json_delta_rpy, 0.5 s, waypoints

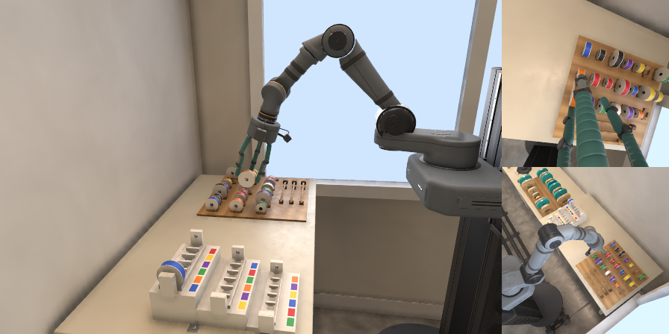R 662 -86 145, 32 0 -95, 82 -50 28, 69. Base. Camera 432 1026 556, 19 -93 -32, -98 -19 -3

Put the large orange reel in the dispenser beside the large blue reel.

{"arm": {"position": {"x": 25.9, "y": 199.3, "z": 21.6}, "rotation": {"roll": 0.1, "pitch": -4.3, "yaw": 0.3}, "grip": 0.49}, "base": {"forward": 0.0, "left": 0.3, "turn_left": 0.0}}
